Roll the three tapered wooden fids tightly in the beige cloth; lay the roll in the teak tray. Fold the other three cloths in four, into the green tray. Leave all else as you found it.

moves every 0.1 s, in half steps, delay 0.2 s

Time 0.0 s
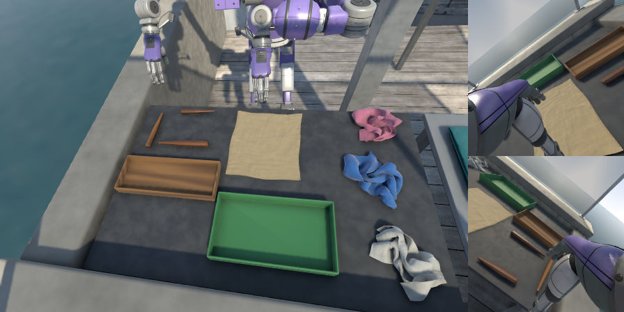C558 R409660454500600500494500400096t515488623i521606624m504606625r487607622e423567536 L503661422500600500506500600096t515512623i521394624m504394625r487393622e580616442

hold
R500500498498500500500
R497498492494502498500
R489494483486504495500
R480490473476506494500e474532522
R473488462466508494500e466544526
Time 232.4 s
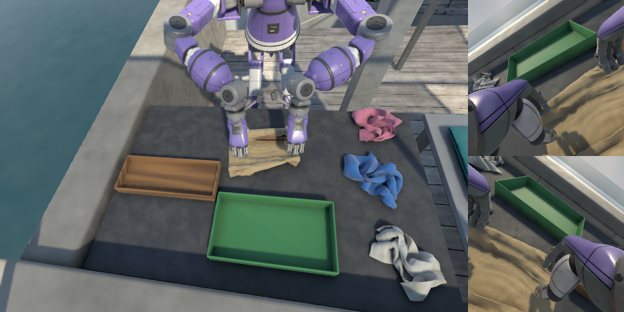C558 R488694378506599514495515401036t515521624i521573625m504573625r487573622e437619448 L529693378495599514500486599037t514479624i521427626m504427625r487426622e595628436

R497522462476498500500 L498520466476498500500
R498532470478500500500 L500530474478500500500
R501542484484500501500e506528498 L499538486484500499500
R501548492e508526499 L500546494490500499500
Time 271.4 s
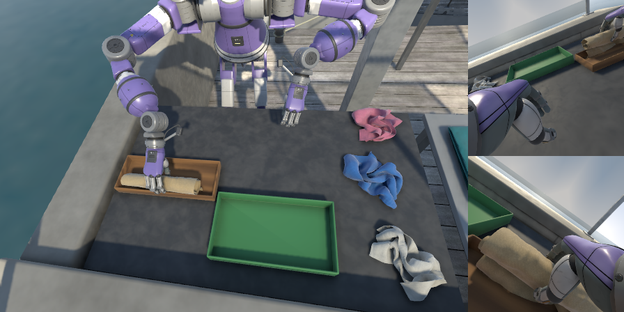C558 R415694346500597476487477404047t516516624i521579626m504578625r487576622e382628442 L527686406476597502509500600032t514477624i521429626m504429625r487429622e605625467

R503514518506500500500
R503512516506500500500
R503514516506500498500e500494498
R503512516508500499500
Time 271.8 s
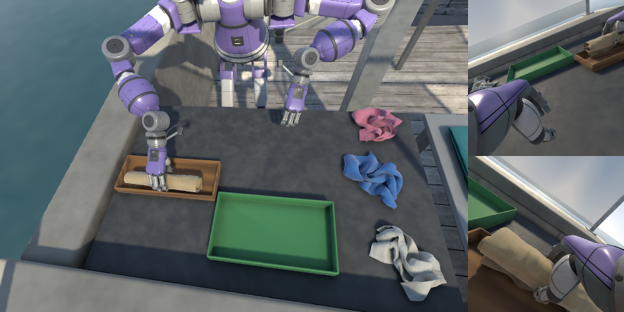C558 R416697349501598480487480403047t516516624i521579626m504578625r487576622e381629443 L527686406476597502509500600032t514477624i521429626m504429625r487429622e605625467

R503512516508500499500
R501514516510500499500
R501516516512500499500
R501512514512500499500
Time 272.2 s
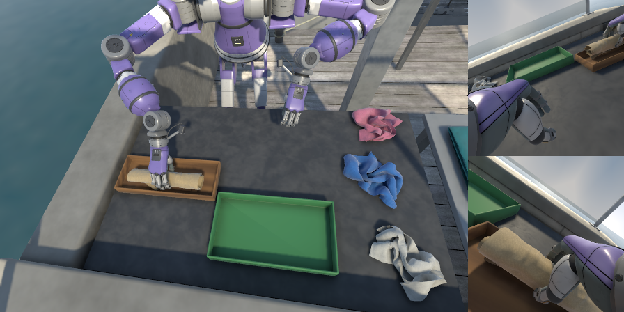C558 R417700353502599486487486402047t516516624i521579626m504578625r487576622e381628443 L527686406476597502509500600032t514477624i521429626m504429625r487429622e605625467

R501510510510500499500
R502506506
R502502504504500500500
R500500502502500500500
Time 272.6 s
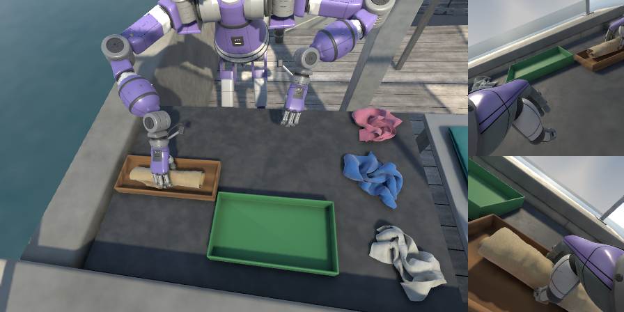C558 R417703356503600494486494401047t516516624i521579626m504578625r487576622e381627442 L527686406476597502509500600032t514477624i521429626m504429625r487429622e605625467

hold
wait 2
R500500500
R500502502502500500500
R500504502504500500500
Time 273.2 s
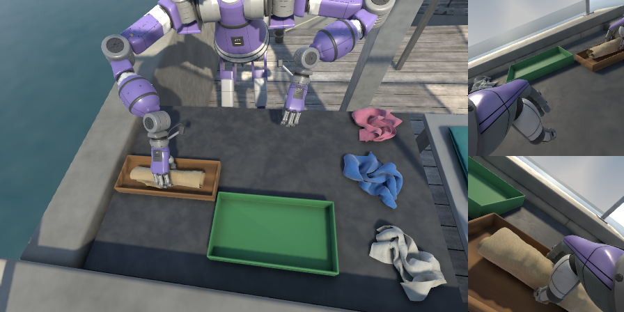C558 R417703356503600495486495401047t516516624i521579626m504578625r487576622e382627442 L527686406476597502509500600032t514477624i521429626m504429625r487429622e605625467

R502504504506500498500
R502504504506500498500
R500504504504500500500
R498506502502500500500
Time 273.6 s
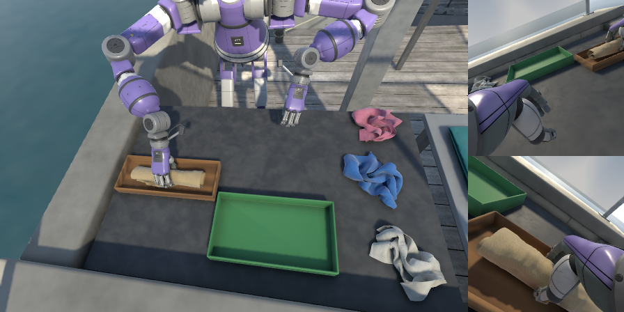C558 R417704357504600498486498401047t516516624i521579626m504578625r487576622e382627442 L527686406476597502509500600032t514477624i521429626m504429625r487429622e605625467

R500508502502500500500
R500508504
R500508504
R500508502
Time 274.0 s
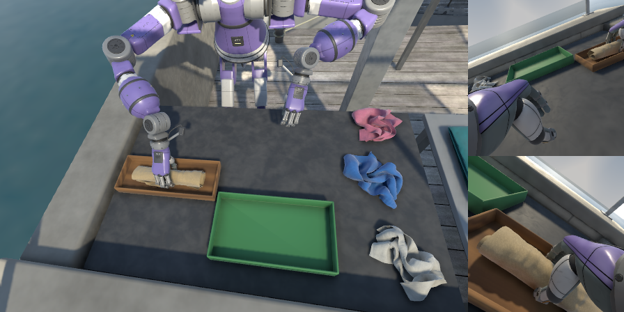C558 R417706357503600500486500401047t516516624i521579626m504578625r487576622e382628442 L527686406476597502509500600032t514477624i521429626m504429625r487429622e605625467

hold
R500498500
hold
hold
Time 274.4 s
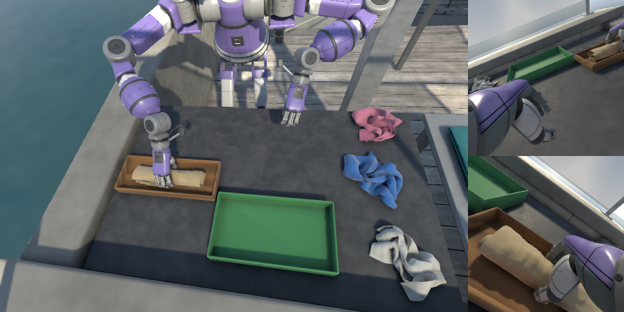C558 R417706358503600499486500401047t516516624i521579626m504578625r487576622e382628442 L527686406476597502509500600032t514477624i521429626m504429625r487429622e605625467

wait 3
Rt500508499
R500500502t500505500i500497500r501500499
Rt499499500i500499500m500501500r501503499
Rt499498500i500500499r500504499
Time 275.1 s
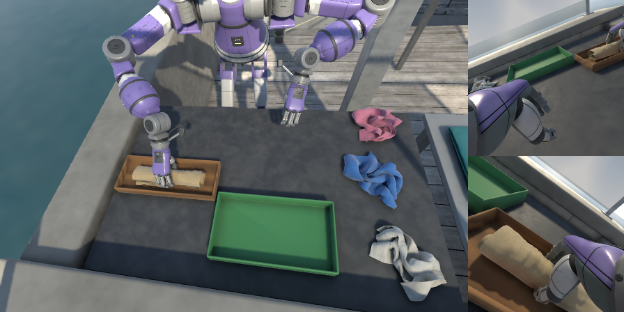C558 R417706358503600500486500401047t516516624i521579626m504578625r487576622e382628442 L527686406476597502509500600032t514477624i521429626m504429625r487429622e605625467

Rt499496500i500502500m500503500r500505500
Rt500496500i500502500
hold
Rt500499500
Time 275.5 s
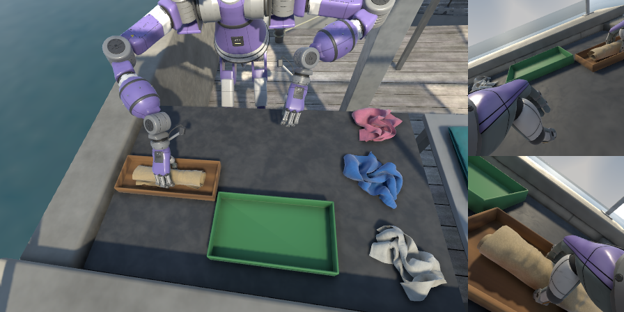C558 R417706358503600500486500401050t515514625i521580625m504580625r487580621e382628442 L527686406476597502509500600032t514477624i521429626m504429625r487429622e605625467

Rt500499500i500502500m500502500r500502500
Rt500499500
Rt500497500i500503500m500504500r500504500
hold
Rm500502500r500502500
hold
R500496500t500498500i500502500m500502500r500502500
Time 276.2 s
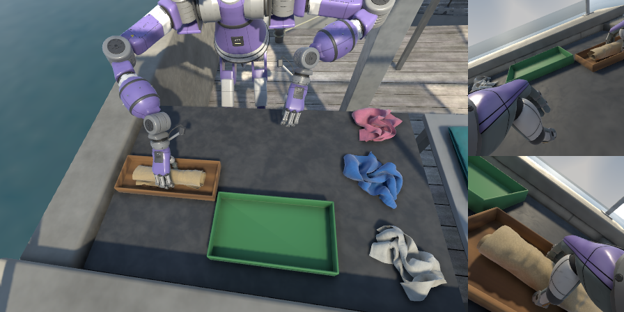C558 R417706358503600500486500401058t515510625i521584626m504584625r487584622e382628442 L527686406476597502509500600032t514477624i521429626m504429625r487429622e605625467

R500490500
R500480500t500497500i500504500m500503500r500503500
R500470500
R500460498t500497500m500502500r500502500
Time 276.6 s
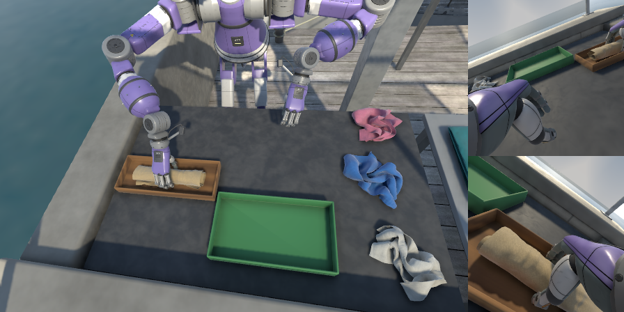C558 R417705358503600500486500401063t515508625i521586626m504587625r487587622e382628442 L527686406476597502509500600032t514477624i521429626m504429625r487429622e605625467

R500458498
R494458496506500498500t500499500
R488460493514500499500
R483462489520500497500
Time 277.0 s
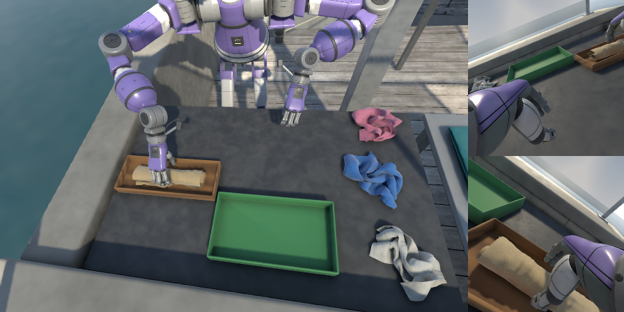C558 R417696358504600500486500401069t515505625i521588626m504589625r487589622e381624443 L527686406476597502509500600032t514477624i521429626m504429625r487429622e605625467

R479464486526500498500
R481470487526500498500
R487478489520500497500e528488478
R492490493512500499500
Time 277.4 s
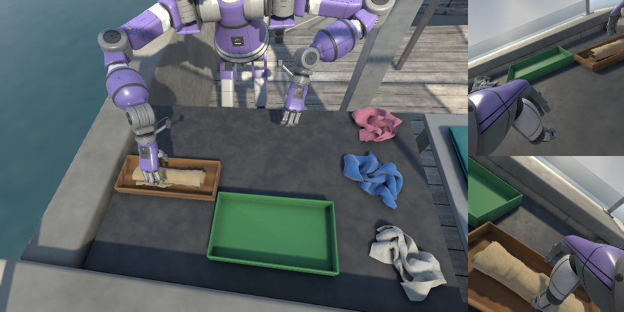C558 R413688356505599516486517402069t515505625i521588626m504589625r487589622e383620440 L527686406476597502509500600032t514477624i521429626m504429625r487429622e605625467

R496496498
hold
hold
hold
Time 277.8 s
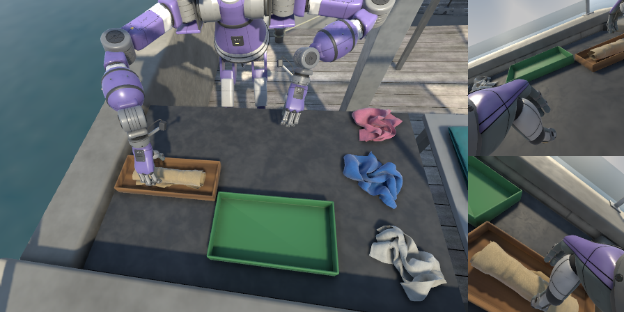C558 R412686355506597524487524404069t515505625i521588626m504589625r487589622e387619437 L527686406476597502509500600032t514477624i521429626m504429625r487429622e605625467

B499503500
B498507500
B496513500
B494518500
B493522500
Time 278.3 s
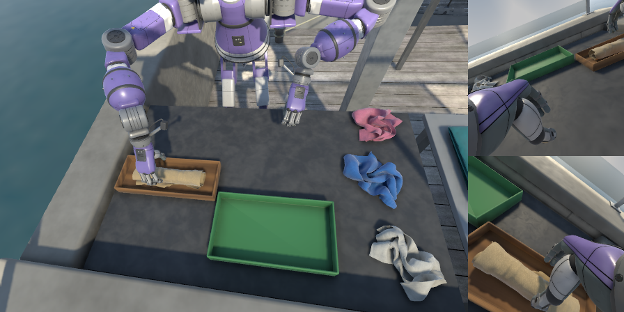C558 R413686356506597523487524404069t515505625i521588626m504589625r487589622e389619438 L528686406476597502509500600032t514477624i521429626m504429625r487429622e607625467

B492526500
B491530500
B490533499
B489535499
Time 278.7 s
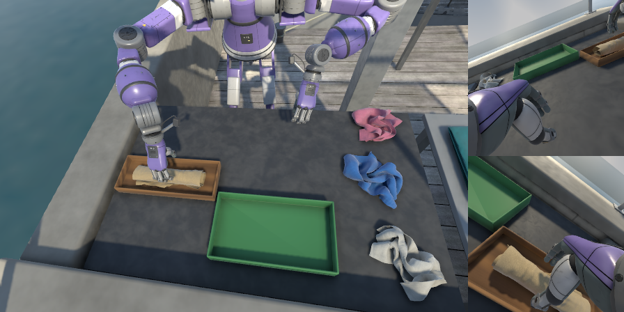C558 R424686358506597523487524404069t515505625i521588626m504589625r487589622e398619440 L539686409476597502509500600032t514477624i521429626m504429625r487429622e616625469

B489537500
B489537500
B489536500
B488536500
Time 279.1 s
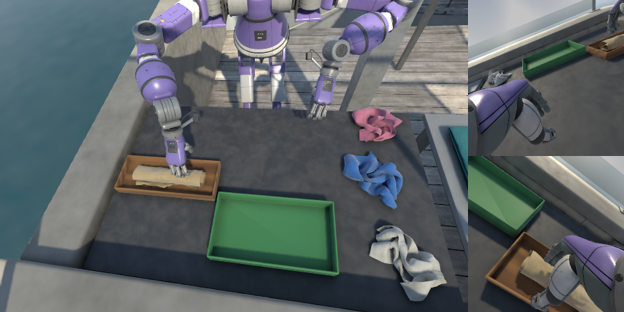C558 R437686362506597523487524404069t515505625i521588626m504589625r487589622e413619444 L552686412476597502509500600032t514477624i521429626m504429625r487429622e631625473

B489535500
B490533499
B491530499
B492526500
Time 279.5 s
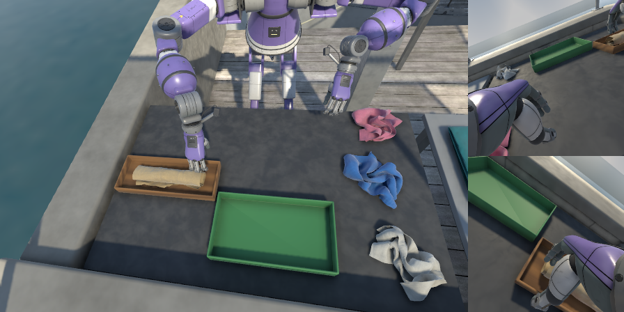C558 R455686366506597523486524404069t515505625i521588626m504589625r487589622e429619447 L570686416476597502509500600032t514477624i521429626m504429625r487429622e647625477

R498500500 B493522500
B494517500
B496512500
B498507500
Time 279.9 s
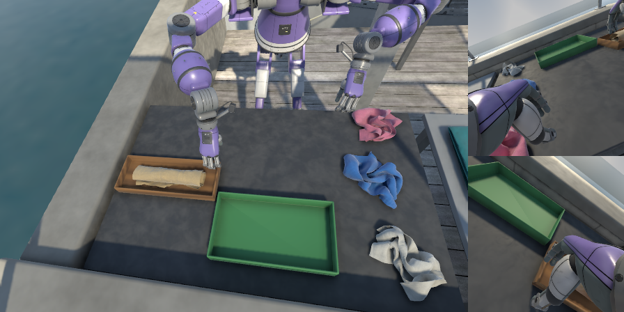C558 R465686368506597523486524404069t515505625i521588626m504589625r487589622e440619450 L580686419476597502509500600032t514477624i521429626m504429625r487429622e658625479

hold
hold
hold
hold
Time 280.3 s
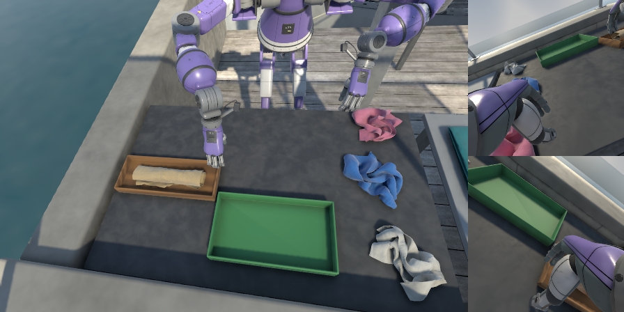C558 R468686369506597523486524404069t515505625i521588626m504589625r487589622e444619451 L583686419476597502509500600032t514477624i521429626m504429625r487429622e662625480

hold
R502490506498498500500r500499500 L506488496500498498500t501501500
R505480512494496500500t500504500i500498500m500498500r500496500 L513474491502494496500i500499500m500499500r500499500
R509472519492494499500t500501500i500499500r500498500 L519462487502490494500
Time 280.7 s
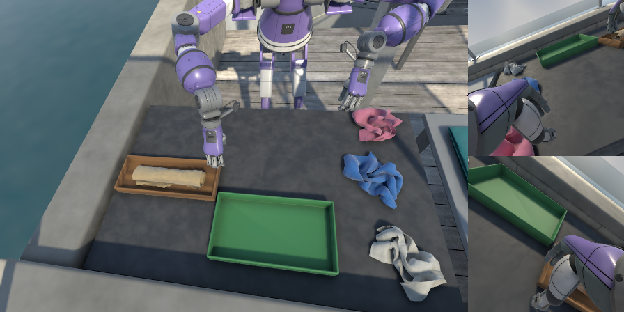C558 R468686369506597523487524404069t515505625i521588626m504589625r487589622e444619451 L583686419476597502509500600032t514477624i521429626m504429625r487429622e662625480

R512468523492492501500t500504500i500496500m500495500r500495500 L525458484502488494500t500501500
R518468527492494501500t500504500i500496500m500495500 L527460484505488492500
R522468532492494499500i500496500m500495500r500495500 L529462482505488492500
R524472536490496499500t500503500i500496500m500496500 L532466478505488492500
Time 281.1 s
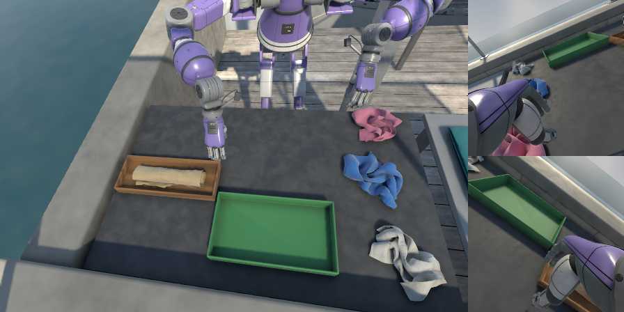C558 R470680373505598518491518402063t515508625i521586626m504585625r487585622e439616455 L588678416480598502502498600034t515478624i521429626m504428625r487428622e662623481

R526474536490496499500t500503500i500496500m500495500r500495500 L533474480505490492500
R529478538492498501500t500503500i500495500 L536482478505490492500
R531480540492500501500t500504500i500495500m500495500r500495500e485484519 L538486477505490492500
R537484545492500499500t500504500i500495500e485486519 L538488477505490492500
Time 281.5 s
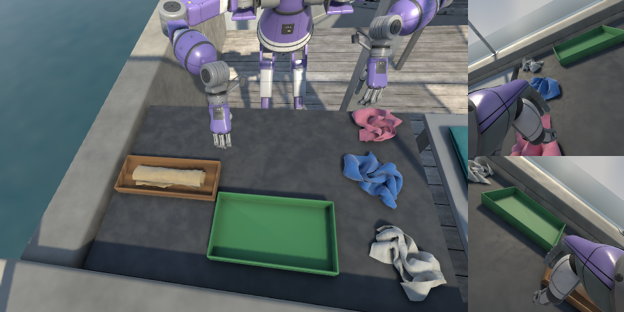C558 R475675379504599511494512401055t515511625i521582626m504581625r487581622e434613461 L594672413484599504494495600035t515478624i521428626m504428625r487428622e662621480

R543482549492500499500t500504500i500495500m500495500r500495500e491490515 L540490475505490492500
R550486554492500499500t500504500i500496500e495490510 L544494475507490492500
R550488552492500499500t500504500i500496500m500497500r500497500e498492506 L544494475504490494500
R541492543t500505500m500498500 L535496480504492496500
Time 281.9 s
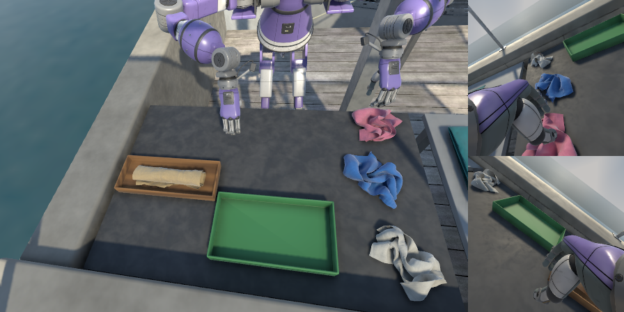C558 R483671389504600505494505400045t515516625i521576626m504575625r487576622e431611465 L602669408489599507487492599035t515478624i521428626m504428625r487428622e662619479

R528494530498500500500i500497500 L525498486502494496500
R515498513t500507499i500496499m500497500
R506500504t500501500i500501500m499500500
R500500500500498500500i500502500m500501500 L500502500
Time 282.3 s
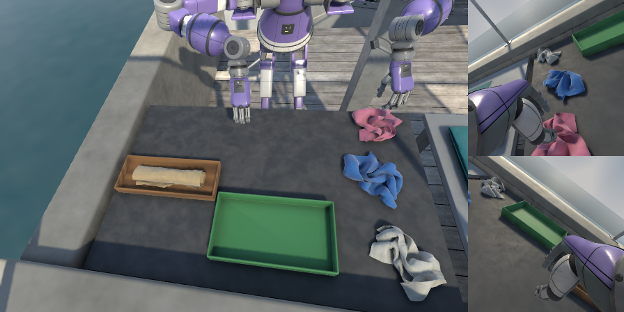C558 R492668398504600500493500400035t515521625i521571626m504572625r487573622e430609466 L610669403492599509480489597035t515478624i521428626m504428625r487428622e661619478

Rm500501500
R500502500500500500500 L500500500
hold
hold
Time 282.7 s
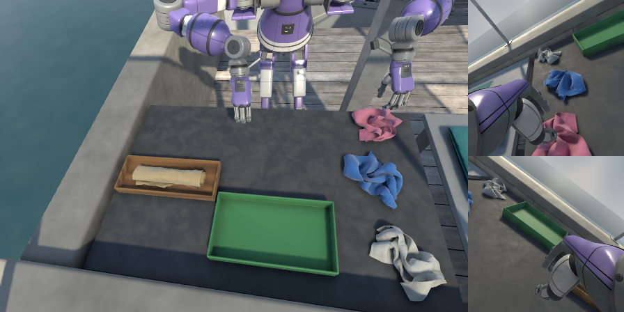C558 R492668398504600500494500400035t515522625i521572625m504572625r487573622e430609466 L610669403492599509480490597035t515478624i521428626m504428625r487428622e661620478

L498500496500508500500
L498500494500518498500
L499502492500526498500
L497504490500532498500t500499500i500501500m500501500r500501500
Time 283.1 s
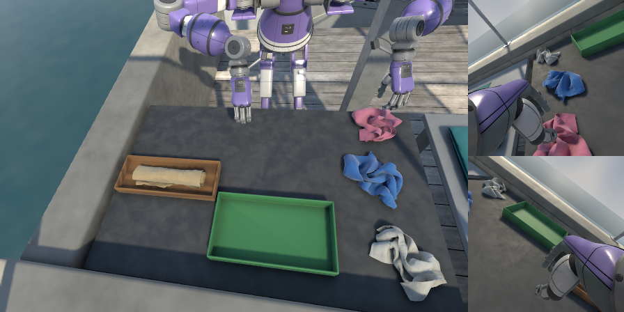C558 R492669398504600500494500400035t515522625i521572625m504572625r487573622e430609466 L610669403493599509484490598035t515478624i521428626m504428625r487428622e661620478

L495506490500534498500
L495508490500534498500e498494494
L497510490500534498500
L497512490500534498500m500501500r500501500
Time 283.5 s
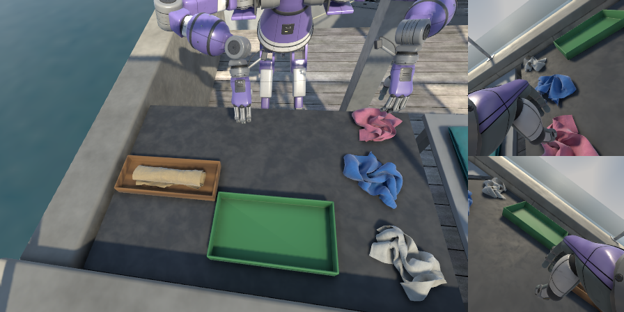C558 R492669398504600500494500400035t515522625i521572625m504572625r487573622e430609466 L610670401497599511504490599033t515477624i521429626m504429625r487428622e661620478

R500500500 L497516492502534498500
L497518492502534496500t500499500i500501500
L497522492502534496500
L497524492502534496500
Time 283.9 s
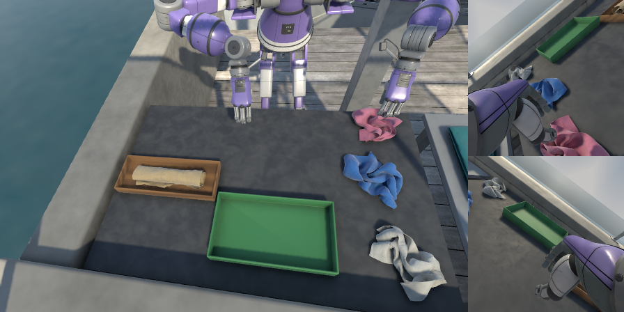C558 R492669398504600500494500400035t515522625i521572625m504572625r487573622e430609466 L609673399502599512532488594032t515477624i521429626m504430625r487429622e661619476

L496528494502534496500
L498530494502534496500
L498534496504534496500
L498536496504534496500
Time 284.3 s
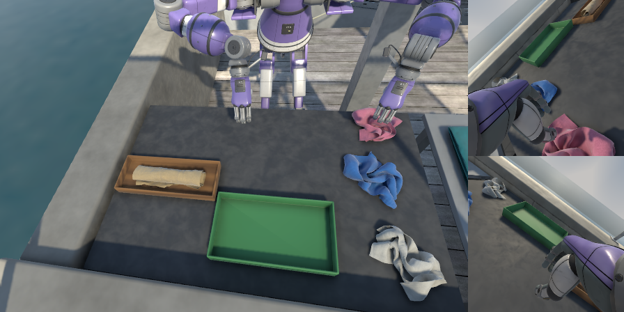C558 R492669398504600500494500400035t515522625i521572625m504572625r487573622e430609466 L608677397507599512551486585031t515476624i521430626m504430625r487430622e659621473

L496540496504534496500
L498542498504534496500
L498550500504532494500e486506475
L500558500505530492500
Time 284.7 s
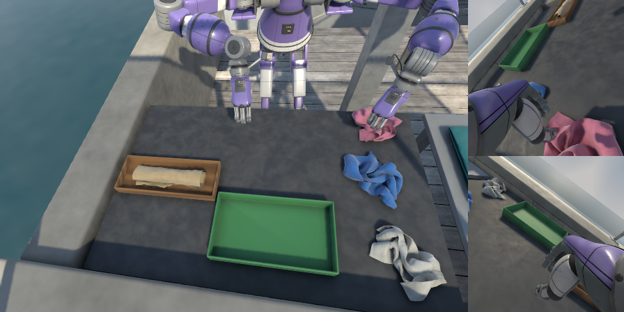C558 R492669398504600500494500400035t515522625i521572625m504572625r487573622e430609466 L608686396514598513573481566031t515476624i521430626m504430625r487430622e657623468

L500562500504520494500
L502562502502510496500
L504550504
L504534504
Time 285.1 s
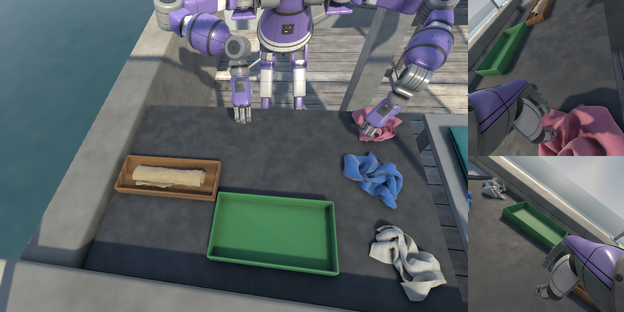C558 R492669398504600500494500400035t515522625i521572625m504572625r487573622e430609466 L608699396520597513582476551031t515476624i521430626m504430625r487430622e653625463

L502516502
hold
hold
hold
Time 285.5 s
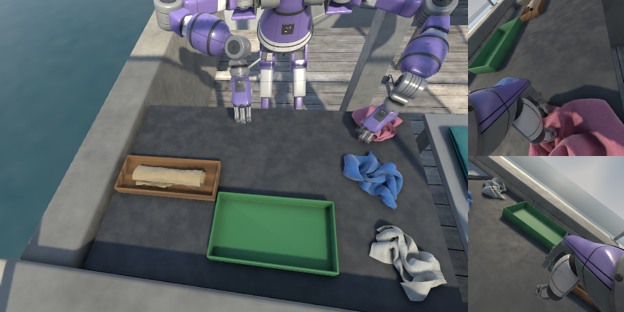C558 R492669398504600500494500400035t515522625i521572625m504572625r487573622e430609466 L609705397521597513583476551031t515476624i521430626m504430625r487430622e653628462

Lt500497499i500503499m500501499r500505500
Lt500491498i500506499m500503499r500507500
Lt501485497i500509498m500504499
Lt501484496i500509498m500504499
Lt501486496i500508498m500505499r500502500
Lm500505499r500503500
